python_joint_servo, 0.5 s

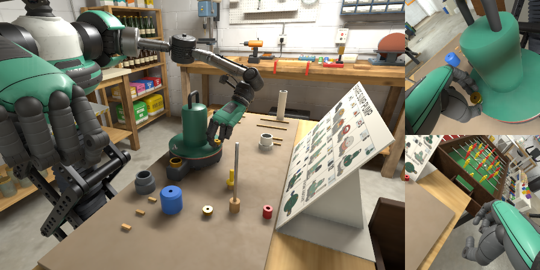R joints 86 73 -62 100 78 -75 22, 536 -360 1124, 0 1 -100, 100 7 0, 14, tips 18 26 107, 17 68 108, 7 43 74, -10 41 66, -22 39 60. L joints 86 30 -97 55 132 -84 -89, 515 138 912, -17 -1 -99, 35 94 -7, 26, tips 15 -26 125, 24 -67 126, 6 -67 125, -10 -40 65, -22 -39 59. Torso joints 290. Base. Camera 753 -484 1254, -38 82 -43, 91 41 -3
right.servo_j([1.495, 1.278, -1.081, 1.744, 1.356, -1.312, 0.378])
right.gripper.move(0.014)
right.move_thumb(0.018, 0.026, 0.107)
right.move_index(0.017, 0.068, 0.108)
right.move_middle(0.007, 0.043, 0.074)
right.move_ring(-0.010, 0.041, 0.066)
right.move_little(-0.022, 0.039, 0.060)
left.servo_j([1.506, 0.527, -1.692, 0.965, 2.305, -1.466, -1.562])
left.gripper.move(0.026)
left.move_thumb(0.015, -0.026, 0.125)
left.move_index(0.024, -0.067, 0.126)
left.move_middle(0.006, -0.067, 0.125)
left.move_ring(-0.010, -0.040, 0.065)
left.move_little(-0.022, -0.039, 0.059)
torso.move(0.290)
base.move(0.000, 0.000, 0.000)

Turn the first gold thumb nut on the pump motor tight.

right.servo_j([1.496, 1.277, -1.081, 1.741, 1.356, -1.313, 0.376])
right.move_index(0.018, 0.067, 0.108)
right.move_ring(-0.010, 0.040, 0.066)
left.servo_j([1.561, 0.887, -1.777, 1.516, 2.183, -0.801, -0.830])
left.gripper.move(0.015)
left.move_thumb(0.015, -0.028, 0.124)
left.move_index(0.024, -0.061, 0.125)
left.move_middle(0.006, -0.059, 0.125)
left.move_little(-0.021, -0.039, 0.059)
